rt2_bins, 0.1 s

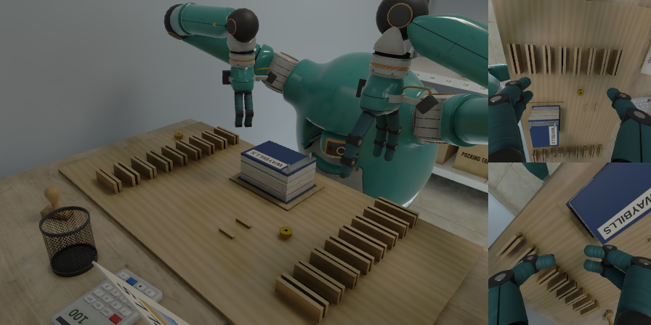R 335 -150 138, 0 0 -100, 61 79 1, 38, tips 0 -28 129, 12 27 131, -12 27 131. L 397 224 204, 10 0 -99, 99 1 10, 116, tips 0 67 146, 12 -66 147, -12 -66 147. Base. Camera 963 488 512, -62 -62 -48, -71 70 2

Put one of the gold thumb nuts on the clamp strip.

0 128 111 125 129 128 113 178 128 128 128 128 128 128 128 128 128 128 128 128 128 128 128 21 128 128 128 128 128 128 128 128 128 128 128 128
